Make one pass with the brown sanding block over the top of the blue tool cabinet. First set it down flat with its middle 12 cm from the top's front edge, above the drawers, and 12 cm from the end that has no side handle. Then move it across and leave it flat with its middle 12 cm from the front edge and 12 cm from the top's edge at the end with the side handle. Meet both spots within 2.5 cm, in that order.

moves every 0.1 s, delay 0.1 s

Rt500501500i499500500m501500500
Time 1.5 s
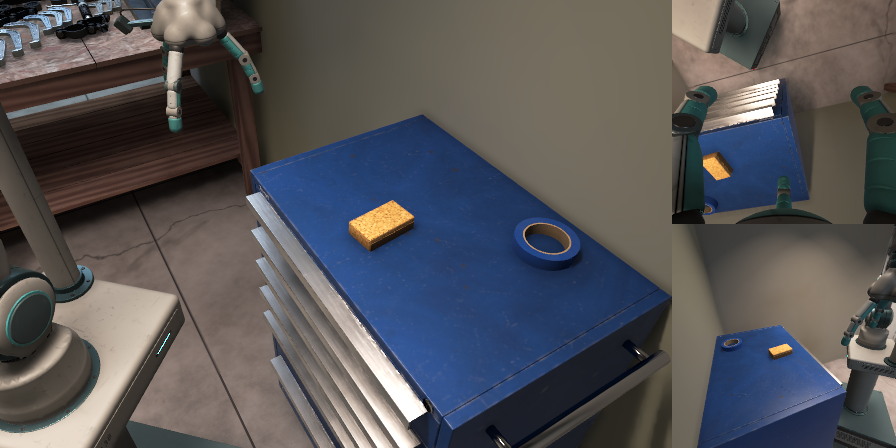C542 R438621478500600500524500597185t500394679i591553679m409553679e389553382

R503500498500499500500t500512500i490494500m510494500
R508501496500498500500
R517503492500495500500t500511499i491495499m509495499
R527506487500492500500t500507499i491495499m509495499
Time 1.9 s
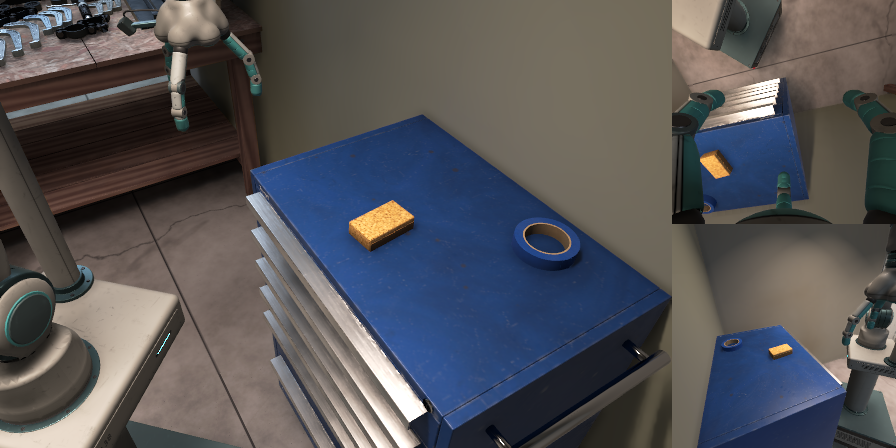C542 R442622476500600500520500598167t500407679i581547679m419547679e390553382

R536507483500490500500t500506500i490494500m509494500
R542508481500488500500t500505500i490494500m510494500
R545509479500487499500t500506500i495497500m505497500
R546510478500487499500t500507500i496498500m504498500
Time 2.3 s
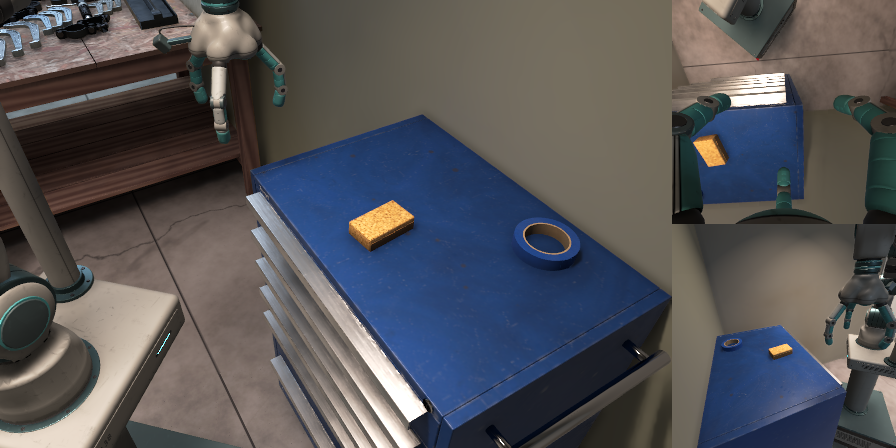C542 R457625469499600500505500600147t500413679i571541679m429541679e392553383

R545510479500487499500i499500500m501500500
R545511479499487499500t500505501i486492500m514492500
R545511479499487499500t500502500i499499500m502499500
R545513479500487499500t500504500i495497500m506497500
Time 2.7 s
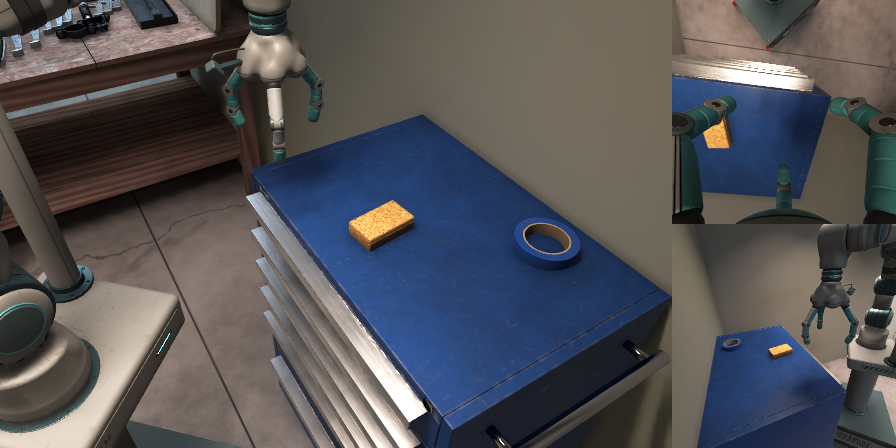C542 R479630458499600500483500598129t500421679i562536679m438536679e400555387

R545514479500487499500t500501500i506503500m494503500
R544516479500487499500m496502500
R543517480500487499500
R543518480500487499500
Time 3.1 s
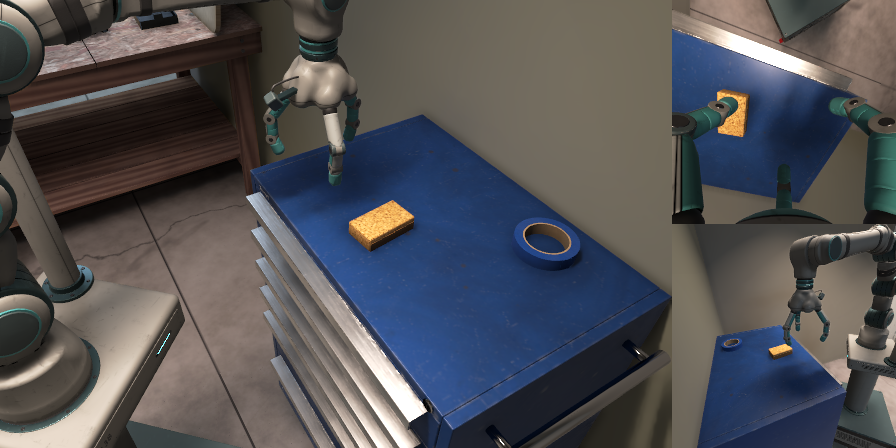C542 R498637449499600501463499593136t500422679i567539679m433539679e409559391

R541521481499487499500
R539523482499487499500
R533522485500489499500
R526521488500491499500
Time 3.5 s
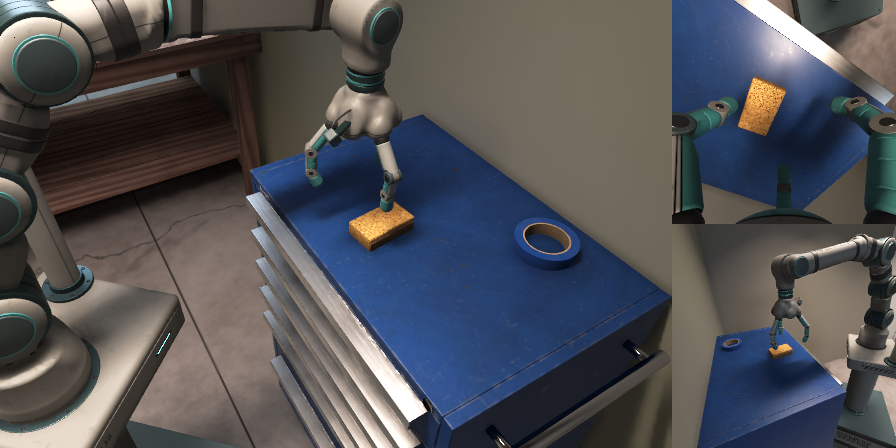C542 R514645442499600500448500585137t500422679i568539679m433539679e418562393

R517516492500494499500
R510511495500496499500
R504505498
R501502499
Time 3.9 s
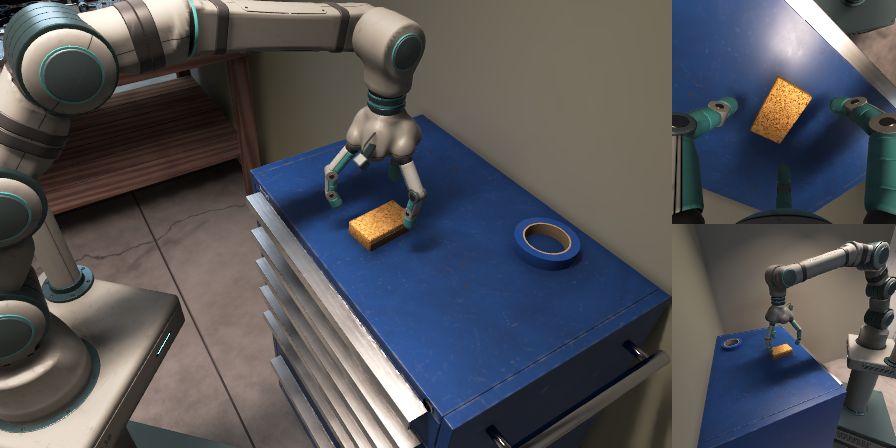C542 R520652438500600500440500580137t500422679i568539679m433539679e424566395

hold
R500500500500500500500
Rt500503500i499500500m501500500
R499503501t500514500i490494500m510494500
R497507502
R496514503t500509500i490494500m510494500
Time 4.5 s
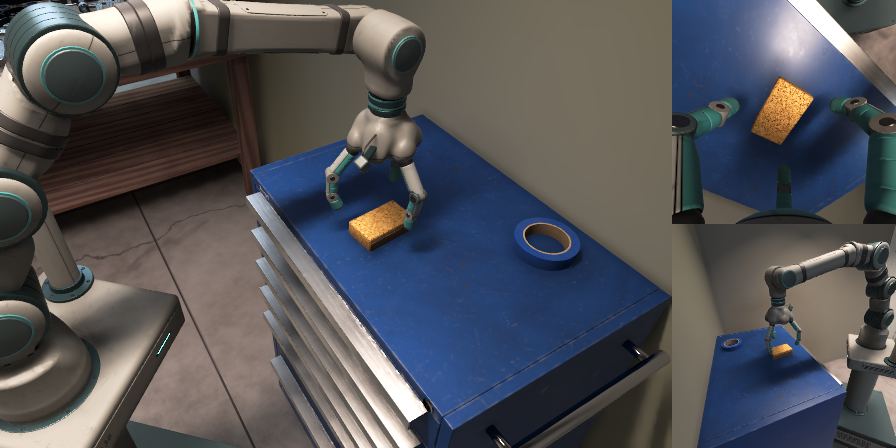C542 R520652439500600500440500580131t500426679i566538679m435538679e424566395

R497519502i490494500m510494500
R498520501t500502500i490494500m510494500
R499517500t500510500i490494500m510494500
R500513500t500512500i489494500m511494500
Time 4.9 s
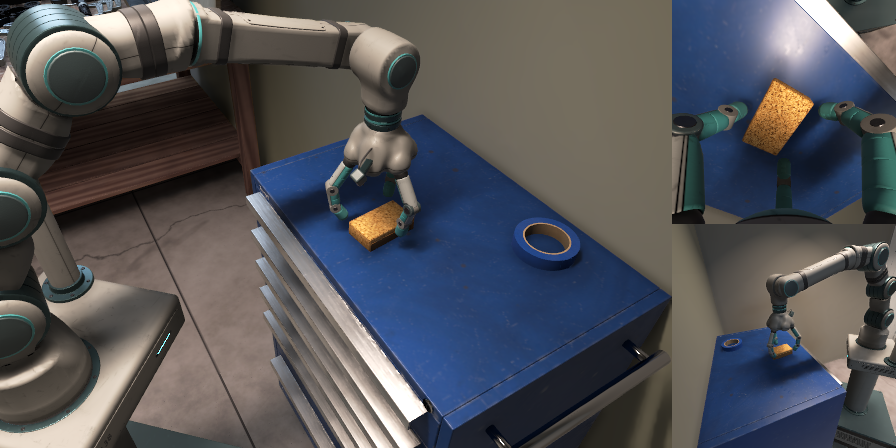C542 R519661439500600500440500580102t500436679i551529679m449529679e424567396

R500509500t500512500i489494500m511494500
R500505500t500512500i495497500m505497500
R500503500t500500499i495497500m500500499
Rt500505498i495496498m505496498
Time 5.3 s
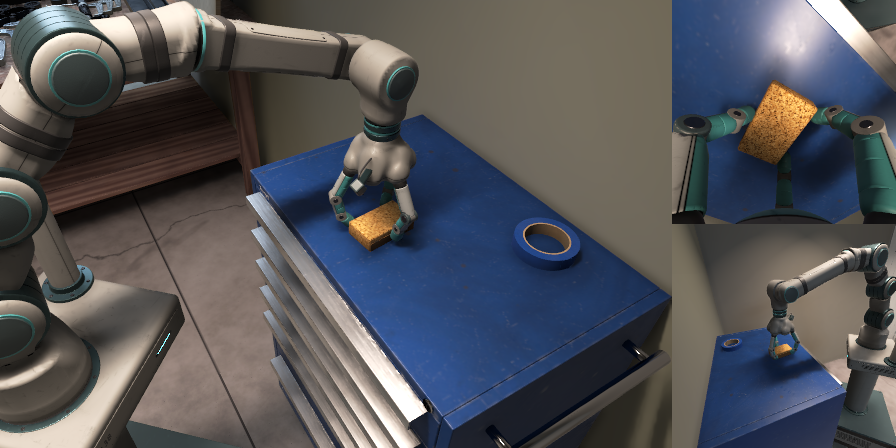C542 R519664439500600500440500580082t500447680i542525679m458525679e425567396

Rt500509497i489492496m511492496
Rt500515497i485490495m516489495
Rt500515497i486490495
Ri489490496m511490496
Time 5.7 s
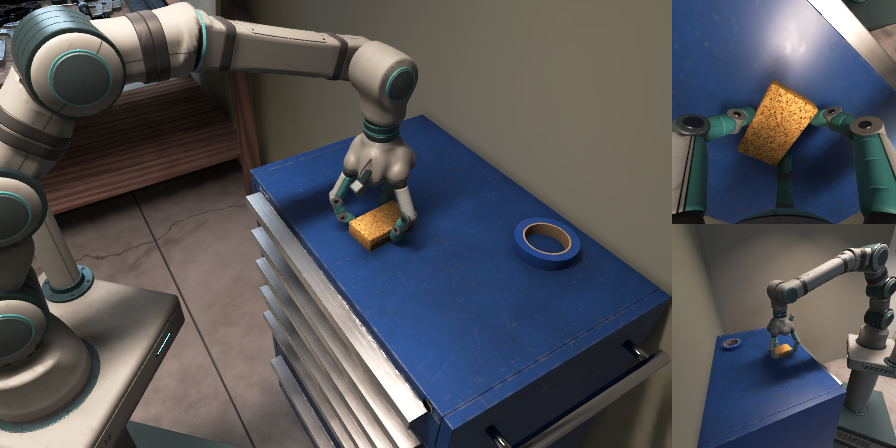C542 R519664439500600500441500580075t500447679i537524678m463524678e425567396

R499498501t500514497m509489497
R498495503
R494489509i492489497
R489483516
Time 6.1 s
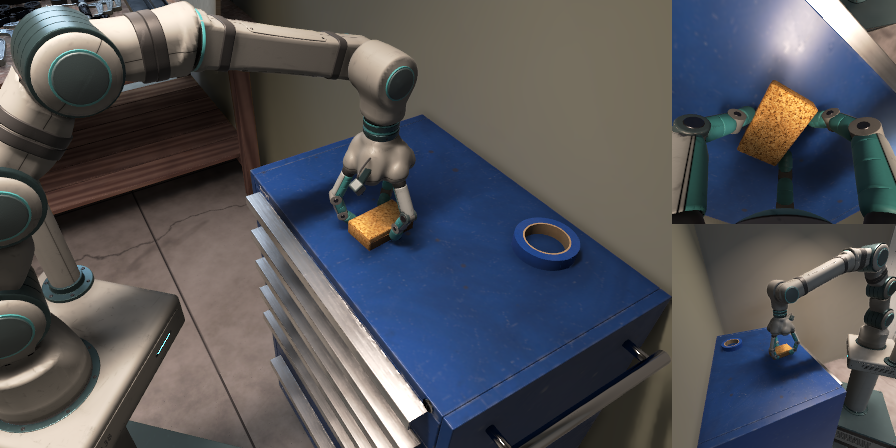C542 R519664440500600500441500580074t500447679i537524678m463524678e425567396

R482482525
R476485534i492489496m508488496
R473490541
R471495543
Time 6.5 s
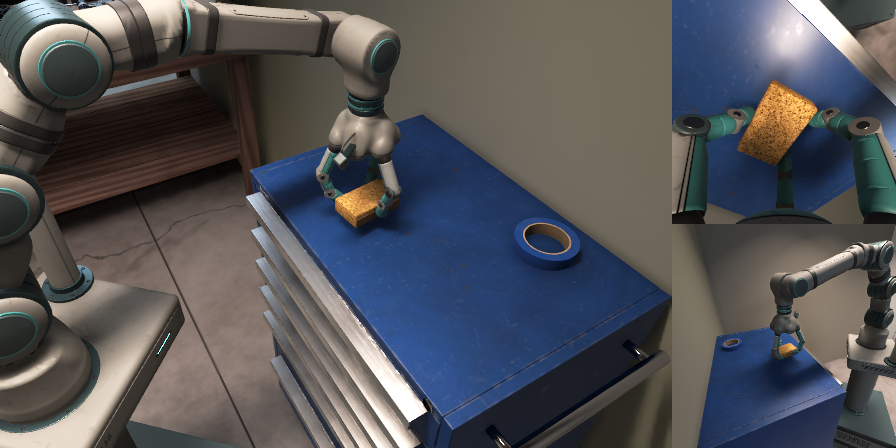C542 R511657451500600500441500580074t500446679i537523678m463523678e420566398

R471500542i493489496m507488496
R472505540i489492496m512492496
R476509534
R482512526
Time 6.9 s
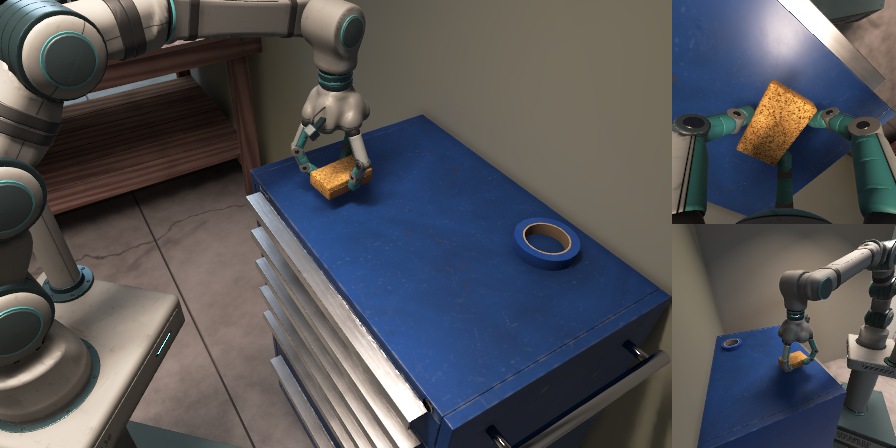C542 R499657469500600499441501580074t500446679i537523678m463523678e417566404

R488512517t500513497i493493497m507493497
R493512509t500495503i512506504m488506504
R496513504t500492505i513507505
R500500500500500500500t500490506
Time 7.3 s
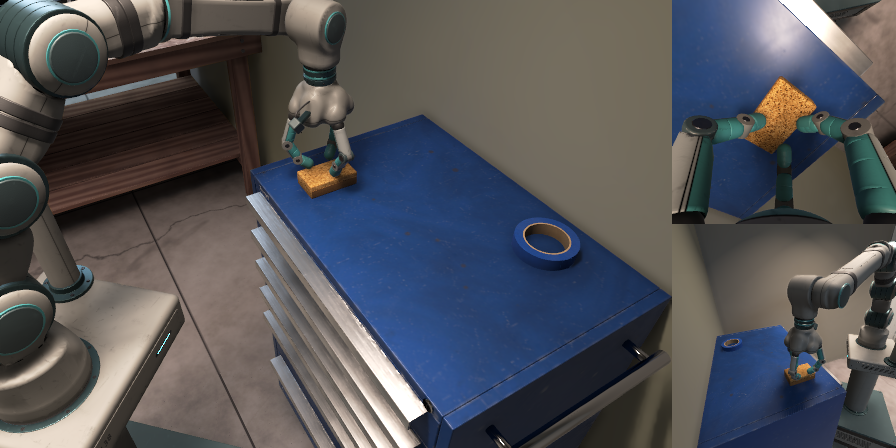C542 R494659477501600499441502580047t500462675i526515674m474515674e415568407

Rt500491505i511507505m493504502
Rt500493503i510506504m498501501
Rt500496501i508505503
Ri508505502
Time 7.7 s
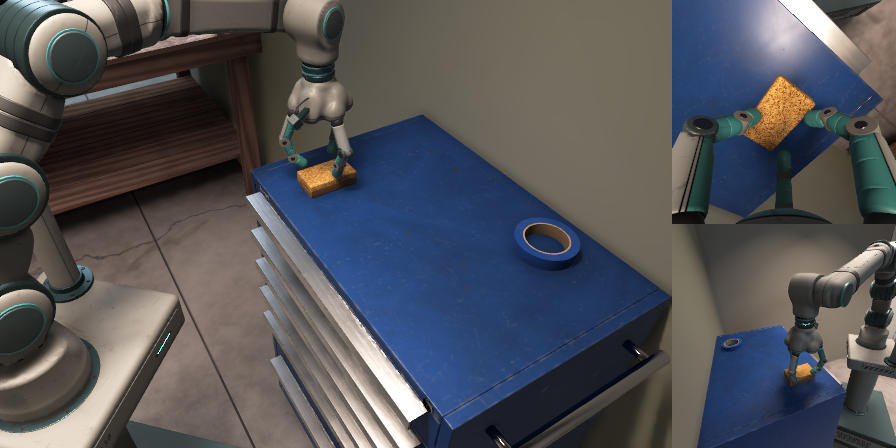C542 R494658478502600499441502580071t500453681i537521678m461523679e415568407

Rt500502499i508505502
Rt500500498i510507502m497501500
R500501498t500489498i522514501m487507500
R500497497501501501500t500476499i535521499m477513500
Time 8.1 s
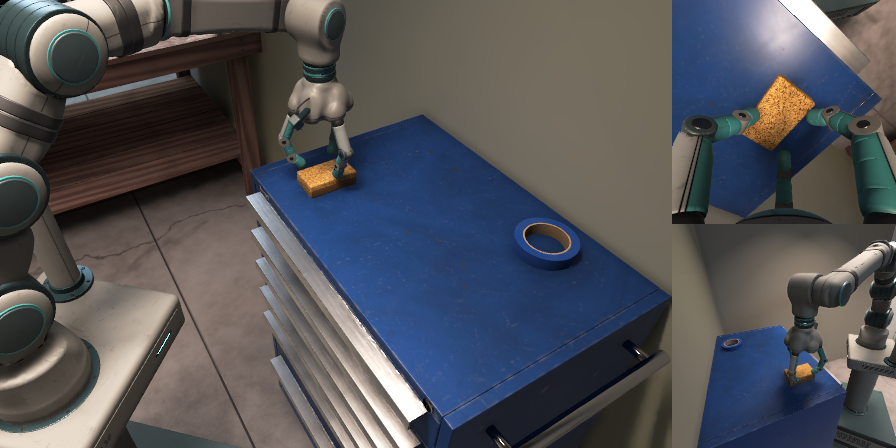C542 R494658478501600499440501580075t500452680i541523679m460523679e415568407

R501494497501503501500t500473500i541524496m475515500
R502491498501505500500i516509498
R501493499500506500500i499499500
R500496498500506500500t500497499i490494501m497502499
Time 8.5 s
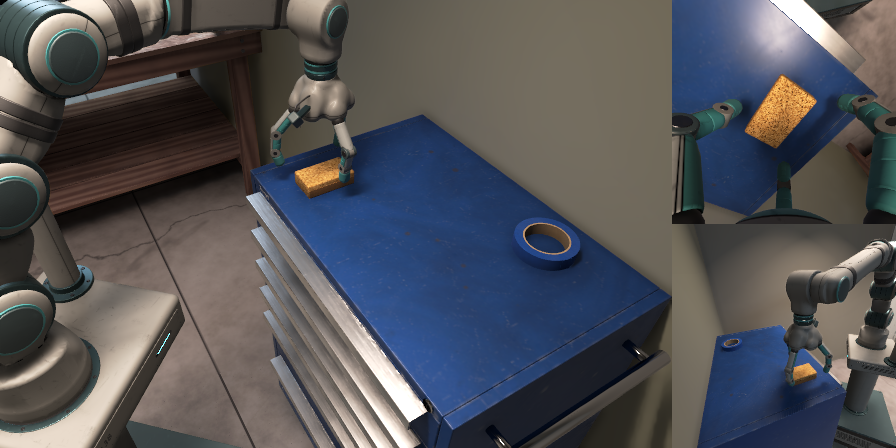C542 R494655477500600500445500583141t500424679i577545677m434538680e415567406

R500498498500505500500i493496501
R500498499500504500500
hold
hold
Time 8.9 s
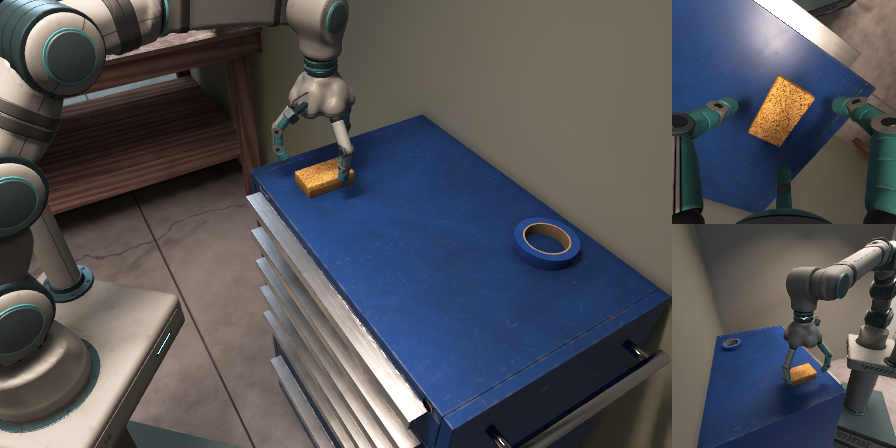C542 R494654477500600500451500587137t500422679i568539679m433539679e415567406

R498504500t500503500i495497500m504497500
R497509499t500511500i489494500m511494500
R497515499i489494500m511494500
R498518500501499500500t500508500i489494500m511494500
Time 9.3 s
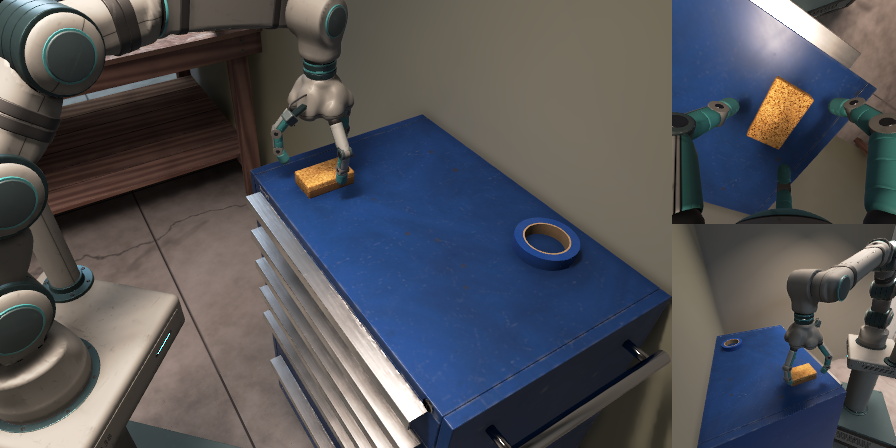C542 R493657476500600500451500587122t500429679i561536679m439535679e415567406

R499518500t500505500i489494500m510494500
R500514500500500500500t500504500i490494500m510494500
R500510500t500511500i490494500m510494500
R500506500t500512500i490494500m510494500
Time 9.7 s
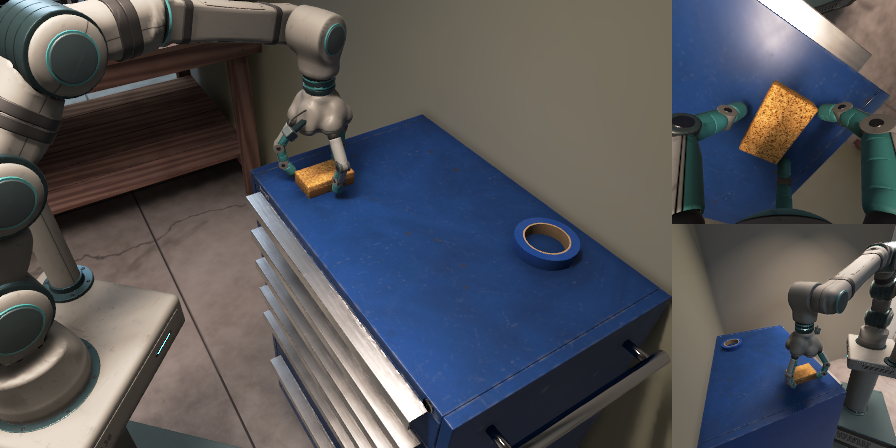C542 R493664476500600500450499587101t500435679i550529679m450529679e415568407

R500503500t500512500i491495500m509495500
R500501500t500512500i496497500m504497500
R500501500t500501500i500499500m501499500
Rt500504499i494495498m506495498
